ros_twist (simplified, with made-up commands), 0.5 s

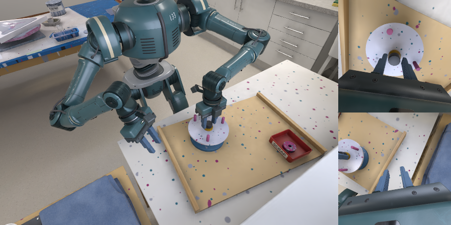R 454 -236 197, 35 24 -91, 54 -84 -1, 31. L 429 25 111, 0 0 -100, 5 100 0, 40. Base. Camera 809 -357 722, -62 33 -72, 52 85 -6

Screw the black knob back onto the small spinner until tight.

right_twist: {linear: {x: 0.000, y: 0.000, z: 0.000}, angular: {x: 0.00, y: 0.00, z: 0.00}}
right_gripper: {position: 0.031}
left_twist: {linear: {x: 0.001, y: 0.000, z: 0.001}, angular: {x: -0.01, y: 0.00, z: 1.97}}
left_gripper: {position: 0.040}
cmd_vel: {linear: {x: 0.000, y: 0.000}, angular: {z: 0.000}}
